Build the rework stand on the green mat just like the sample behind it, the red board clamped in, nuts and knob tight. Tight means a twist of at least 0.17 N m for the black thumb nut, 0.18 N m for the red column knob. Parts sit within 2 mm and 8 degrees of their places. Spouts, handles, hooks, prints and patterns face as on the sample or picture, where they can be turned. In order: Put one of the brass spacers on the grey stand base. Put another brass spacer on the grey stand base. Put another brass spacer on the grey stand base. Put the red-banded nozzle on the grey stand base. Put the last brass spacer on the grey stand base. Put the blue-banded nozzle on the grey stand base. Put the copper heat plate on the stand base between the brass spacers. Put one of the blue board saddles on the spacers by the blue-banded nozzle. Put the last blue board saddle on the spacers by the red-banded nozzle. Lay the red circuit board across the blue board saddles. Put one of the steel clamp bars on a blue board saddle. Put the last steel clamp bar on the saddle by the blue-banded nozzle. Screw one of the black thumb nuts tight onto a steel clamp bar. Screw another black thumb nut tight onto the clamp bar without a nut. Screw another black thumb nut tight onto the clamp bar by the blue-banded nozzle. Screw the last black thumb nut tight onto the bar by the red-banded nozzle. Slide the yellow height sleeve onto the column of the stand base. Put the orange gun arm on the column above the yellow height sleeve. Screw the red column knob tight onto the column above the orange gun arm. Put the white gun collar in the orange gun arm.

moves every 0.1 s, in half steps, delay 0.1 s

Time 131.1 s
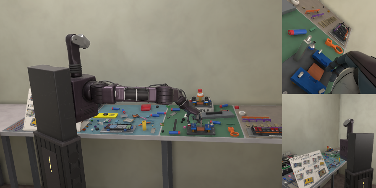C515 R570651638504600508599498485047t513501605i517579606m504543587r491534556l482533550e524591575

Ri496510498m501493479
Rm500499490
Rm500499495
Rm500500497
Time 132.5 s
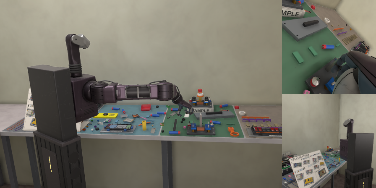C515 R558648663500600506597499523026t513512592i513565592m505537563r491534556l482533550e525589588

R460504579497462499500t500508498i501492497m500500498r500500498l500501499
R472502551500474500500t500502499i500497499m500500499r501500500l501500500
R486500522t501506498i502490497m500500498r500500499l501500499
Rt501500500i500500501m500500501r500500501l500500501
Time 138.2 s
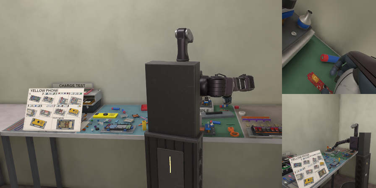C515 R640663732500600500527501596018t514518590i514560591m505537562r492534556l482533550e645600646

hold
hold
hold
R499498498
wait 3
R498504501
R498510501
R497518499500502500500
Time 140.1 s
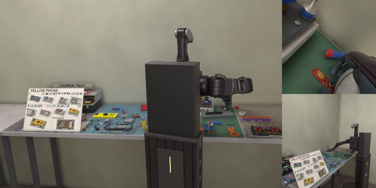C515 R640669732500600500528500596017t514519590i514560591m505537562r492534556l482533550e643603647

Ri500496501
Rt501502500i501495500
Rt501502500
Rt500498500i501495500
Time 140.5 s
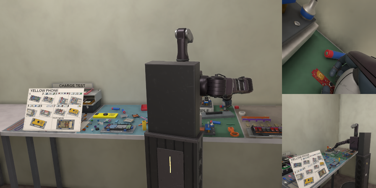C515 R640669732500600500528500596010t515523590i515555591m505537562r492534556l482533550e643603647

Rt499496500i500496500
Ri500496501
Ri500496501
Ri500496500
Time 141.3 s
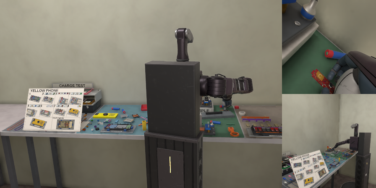C515 R640669732500600500528500596009t514520590i515547591m505537562r492534556l482533550e643603647

Ri500496500
Rt500501500i500499500
Rt501504499i501498499m500500499r500500498l500500498
Rm500500497
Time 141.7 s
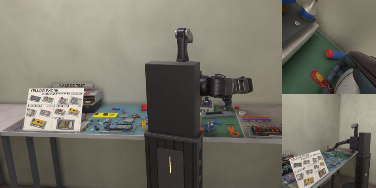C515 R640669732500600500528500596008t514520591i516546591m505537562r492534555l482533550e643603647

Rr500500497
Rt500502499m500500497l501500498
Rm500500497r500500498
Rr500501498l501500498
hold
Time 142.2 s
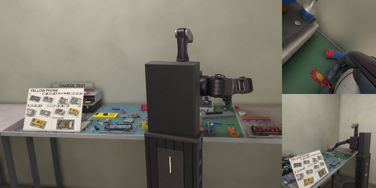C515 R640669732500600500528500596008t514521591i516547592m505537558r492533552l483533547e643603647

R498488497500498500500
R501460494500494500500
R512434482502488499500e532456476
R523422462502482499500
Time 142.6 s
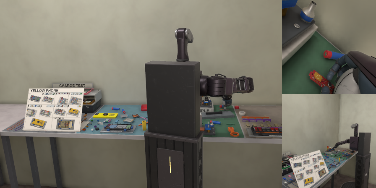C515 R641664732500600500525500597008t514522591i516547592m505537557r492534551l483533546e647599644

R527426455502480499500
R523440460503482501500
R515460475503488501500
R505482489500494500500
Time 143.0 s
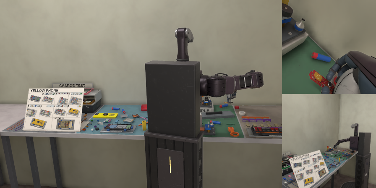C515 R647650723500600502512498599007t514522591i516547592m505537557r492534551l483533546e655592634

hold
Ri500496498r500501499l500501499
hold
B499502499
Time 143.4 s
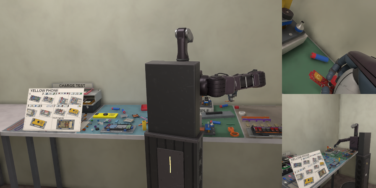C515 R647649723500600502511498599008t514522591i516547592m505537557r492535551l482533546e655591634

B496507495
B492514490
B487522485
B483529480
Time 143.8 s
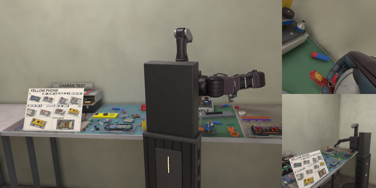C515 R645649721500600502513498599008t514522591i516547592m505537557r492535550l482534545e650591630

B479536475
B477543471
B474548467
B471553464
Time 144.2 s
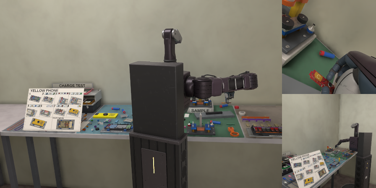C515 R636649711500600502520498598008t514522591i516547592m505537557r492535550l482534545e632591621

B469556461
B467560459
R497498499 B467561458
B466563457
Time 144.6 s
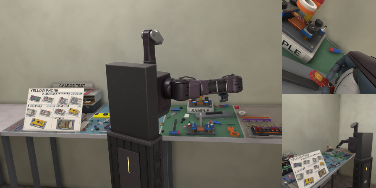C515 R621649699500600502532498595008t514522591i516547592m505537557r492535550l482534545e606591609

B466563457
B466563457
B468560459
B469558460
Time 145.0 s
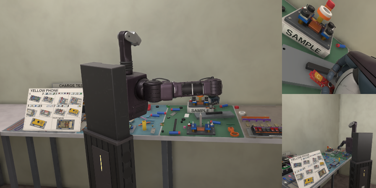C515 R603649687501600502543498590008t514522591i516547592m505537557r492535550l482534545e577592600

B470554462
B473549466
B475544469
B478539473
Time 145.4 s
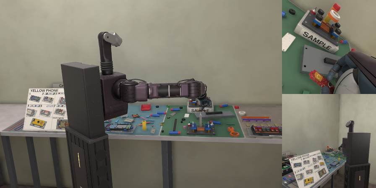C515 R587649679501600502553498585008t514522591i516547592m505537557r492535550l482534545e553592595

B482532478
B486525483
B490518488
B494510493
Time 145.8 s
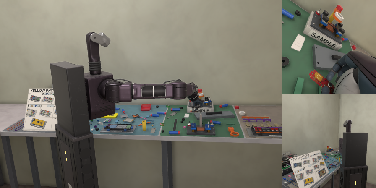C515 R578649676501600502558498581008t514522591i516547592m505537557r492535550l482534545e540592594

hold
hold
hold
hold
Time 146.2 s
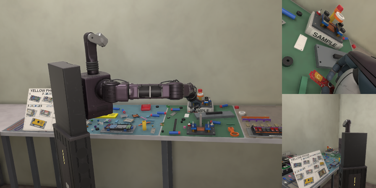C515 R577649675501600502559498581008t514522591i516547592m505537557r492535550l482534545e539592594

hold
hold
hold
R491474484502492499500
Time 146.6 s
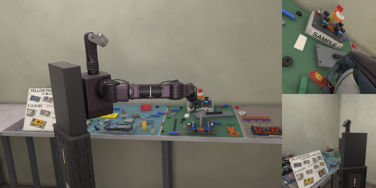C515 R577649675501600502559498581008t514522591i516547592m505537557r492535550l482534545e539592594

R481452462502482499500
R466460429503474498500
R459486402504468499500
R480508387504464499500
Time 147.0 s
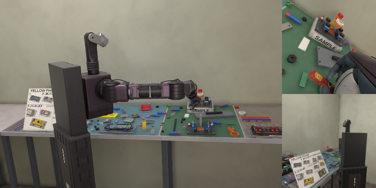C515 R572642665502600504547496588008t514522591i516547592m505537557r492535550l482534545e538589577

R513520389504464499500
R546536412504462499500
R561550441504464499500
R543560470503472501500
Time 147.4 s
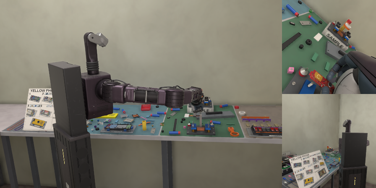C515 R577648644501600507522493597008t514521591i516547592m505537557r492535550l482534545e535596567

R516556491502482499500
R500536500
Rt499501499i501495497
hold
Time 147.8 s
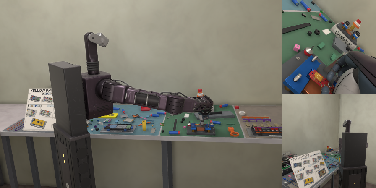C515 R581658642500600509511491599008t514521591i516547592m505537557r492535550l482534545e535601570

hold
R498500501504502502500
R500502500509506503500
R500504500511508505500
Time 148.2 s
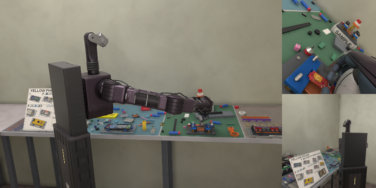C515 R581658642499599511512489599008t513521591i516546592m505537557r492535550l482534545e535602569

R500502500511506505500e495506493
R498504501507504503500
R498506501
R498506501
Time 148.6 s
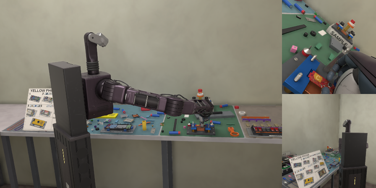C515 R582659642497599517517484597008t513521591i516546592m505537557r492535550l482534545e535603568

hold
hold
hold
hold
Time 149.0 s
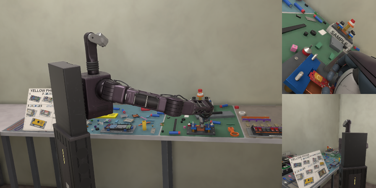C515 R582659642497599517517484597008t513521591i516546592m505537557r492535550l482534545e535603569

hold
hold
hold
hold
hold
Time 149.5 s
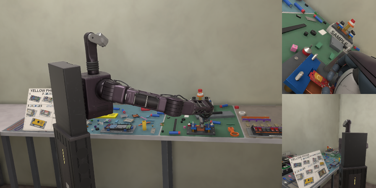C515 R582659642497599517517484597008t513521590i516546592m505537557r492535550l482534545e535603569

hold
hold
hold
hold
hold
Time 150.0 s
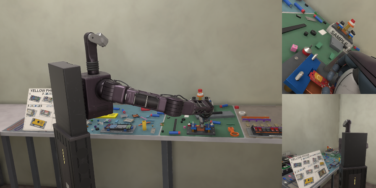C515 R582659642497599517517484597008t513521590i516546592m505537557r492535550l482534545e535603569

hold
hold
hold
hold
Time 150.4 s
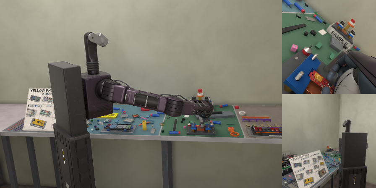C515 R582659642497599517517484597007t513521590i516546592m505537557r492535550l482534545e535603569

R498494501
R498490501
R498490501
hold
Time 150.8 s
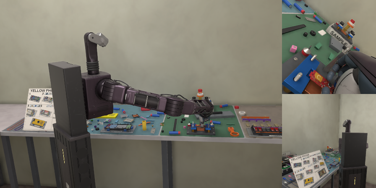C515 R582658642497599517517484597007t514521591i516546591m505537557r492535550l482534545e535603568

hold
hold
R497500502501504494500
R497504502502506492500
R497506502500504493500
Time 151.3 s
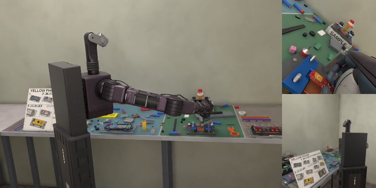C515 R582658643500599517518483597007t514521591i516546591m505537557r492535550l482534545e534603567

R498506501
R498504501
R498504501
hold
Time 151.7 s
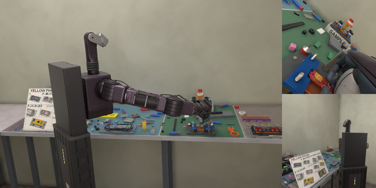C515 R582660643502599517519483597007t514521591i516546592m505537557r492535550l482534545e534603567

hold
Rt500502500i500497499
Rt500501500i500499499
Rt500499500i500501500
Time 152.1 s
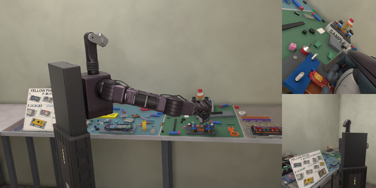C515 R582660643502599517519483597007t514522591i516546592m505537557r492535550l482534545e534603567

Rt500496501i500502500
Rt500494501i500504500
Rt499494500i499511500m500500502r500500502l500500501
Rt500499499m500500504r500499503l500499502
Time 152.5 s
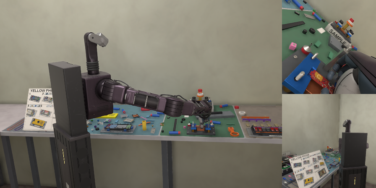C515 R582660643502599517519483597013t513517591i516550592m505537557r492535550l482534545e534603567

Rt501504499i499507500m500500504r500499504
Ri499503500m500500503r500499503l500499502
hold
Rt500501500m500500501l500500501
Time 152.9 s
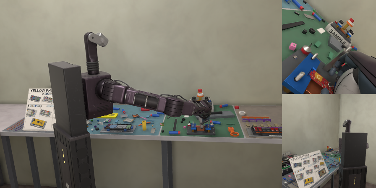C515 R582660643502599517519483597015t514519590i514559592m505536561r492534554l482533548e534603567

Rl500500501
Rl500500501
Rr500500501l500500501
hold
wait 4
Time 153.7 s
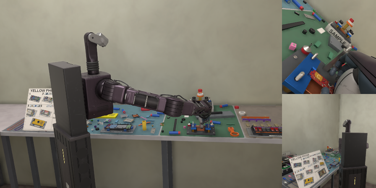C515 R582660643502599517519483597015t514520590i514559592m505536562r492534556l482533550e534603567

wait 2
R496496501
R496490501
R498464501
R498434501
R498414501e499456484
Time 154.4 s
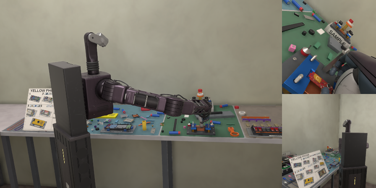C515 R582655643502599517519483597015t514520590i514559592m505536562r492534556l482533550e534600566

R497410499e501456487
R497436499e499474491
R497470499e499492496
Re498498497
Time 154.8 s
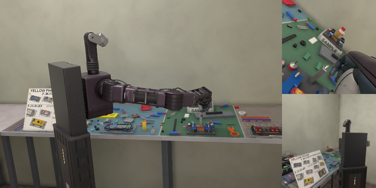C515 R582640643502599517519483597015t514520590i514559592m505536562r492534556l482533550e534594564

hold
hold
R497500502t500499502i500502503m500500502
Rt500493508i500509509m499502513
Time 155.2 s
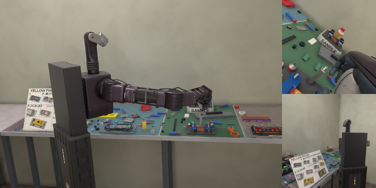C515 R582640642502599517519483597015t514520591i514559592m505536562r492534556l482533550e534594564

Rt501482514i502520513m499512531
Rt499475511i505525509m500538539
Rt500477504i504518503m501550528
Rt498487499i504508499m501536511
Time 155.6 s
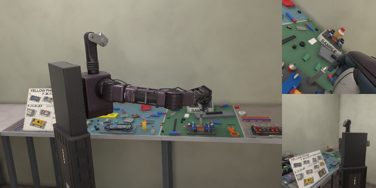C515 R582640643502599517519483597061t514498605i517584605m504559601r492534556l482533550e534594564

Ri502503499m501520500
Rt499498499m500508499
Rt500501500i501499500m500502500
R493486517500502500500
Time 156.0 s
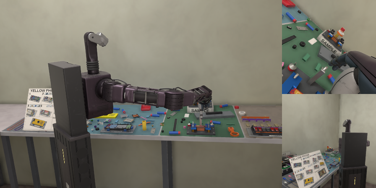C515 R582640643502599517519483597080t513490603i520589604m505589605r492534556l482533550e534594564

R482470541498506501500
R470478572496510501500
R457500600493512500500e520476557
R453520615493514500500
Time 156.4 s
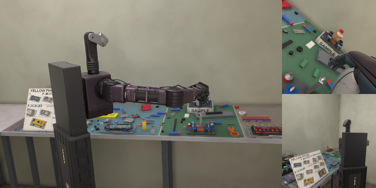C515 R578637653502599515524485596080t513492604i520587605m505587605r492534556l482533550e537590572

R453526615493514500500
R451528616494514502500
R451530616494514502500
R451532616494514502500
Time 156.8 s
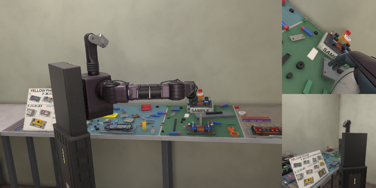C515 R568642678503600509533491594080t513492604i520587605m505587605r492534556l482533550e540589592

R451530616494514502500e487506616
R451530616494514502500e478512622
R451530616494514502500e465520622
R452534613495512503500e452524621
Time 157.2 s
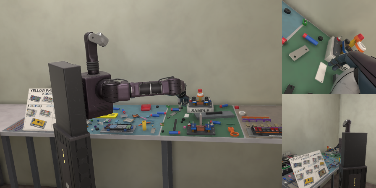C515 R558649702501600504542496590080t513492604i520587605m505587605r492534556l482533550e535592618

R454532609497512502500
R465538583496510501500
R480542548497508499500
R491532518
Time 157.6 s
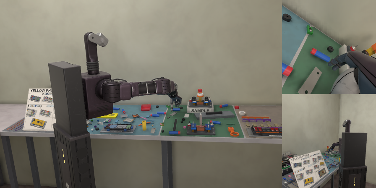C515 R549657721500600500549500587080t513492604i520587605m505587605r492534556l482533550e523598638

R496514505
hold
R499498498500500500500
hold
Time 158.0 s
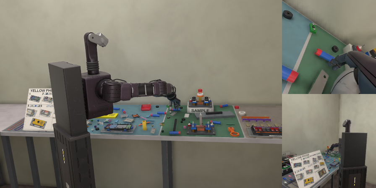C515 R549660723500600500550500586080t513492604i520587605m505587605r492534556l482533550e522599639

R498504501
R498510501
R498516501
R499520498
R497522499
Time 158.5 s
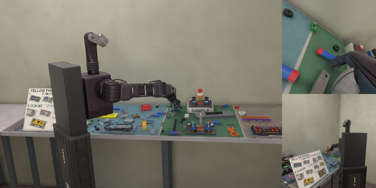C515 R549663723500600500550500587080t513492604i520587605m505587605r492534556l482533550e521602640

R497518499
R498510501
hold
Rm500501500
